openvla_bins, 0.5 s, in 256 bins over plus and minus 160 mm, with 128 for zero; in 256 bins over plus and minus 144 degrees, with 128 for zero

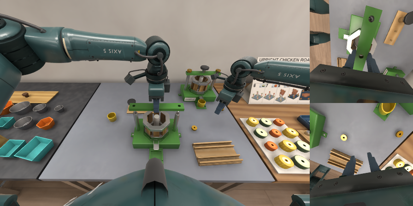R 306 29 523, 0 73 68, 71 -48 51, 36. L 5 12 440, 1 73 68, 1 -68 73, 32. Base. Head 0 43. Camera 527, 0 -73 -68

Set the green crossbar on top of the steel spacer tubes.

128 128 128 128 128 128 83 128 134 134 128 128 128 0 128 128 128 128 128
